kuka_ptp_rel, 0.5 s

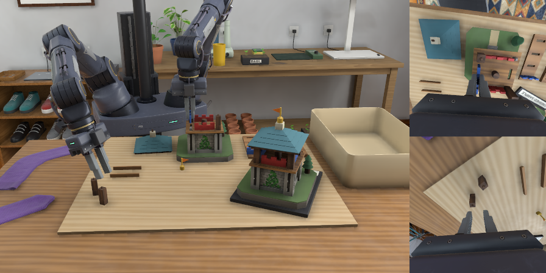R joints 14 53 9 50 -12 63 -53, 679 -291 101, 23 24 -94, -71 71 1, 26. L joints -19 40 13 86 -28 68 23, 480 30 152, 0 0 -100, 33 94 0, 5. Torso joints 489. Base. Camera 1653 -374 588, -86 33 -38, 37 93 -2

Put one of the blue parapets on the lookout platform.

R: PTP_REL {A1 1.14, A2 2.25, A3 0.06, A4 -2.32, A5 0.23, A6 -0.59, A7 -1.13}
L: PTP_REL {A1 0.15, A2 0.50, A3 -0.24, A4 0.48, A5 -0.23, A6 -1.00, A7 0.13}
L: GRIP(0.2)
